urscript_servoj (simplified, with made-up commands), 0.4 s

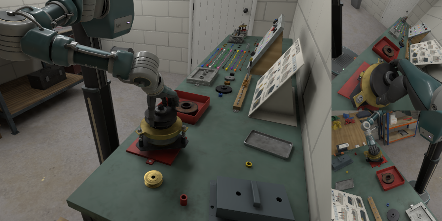R joints 65 77 -83 102 118 -63 -78, 418 -282 141, -2 -2 -100, 0 100 -2, 96, tips 14 -3 125, 21 115 119, 4 115 121, -13 110 120, -28 107 100. Torso joints 826. Base. Camera 713 -849 534, -37 78 -51, 91 42 -2
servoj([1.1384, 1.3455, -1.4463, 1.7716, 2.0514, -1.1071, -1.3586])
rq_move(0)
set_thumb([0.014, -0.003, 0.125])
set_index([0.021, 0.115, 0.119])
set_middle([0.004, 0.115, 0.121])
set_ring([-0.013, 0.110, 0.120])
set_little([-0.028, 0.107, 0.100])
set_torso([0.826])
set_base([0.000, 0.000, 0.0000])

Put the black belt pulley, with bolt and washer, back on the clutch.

servoj([1.1107, 1.3321, -1.4530, 1.7533, 2.0482, -1.0805, -1.3813])
rq_move(22)
set_thumb([0.015, 0.033, 0.124])
set_index([0.020, 0.099, 0.123])
set_middle([0.006, 0.100, 0.124])
set_ring([-0.012, 0.103, 0.122])
set_base([0.000, 0.000, 0.0001])
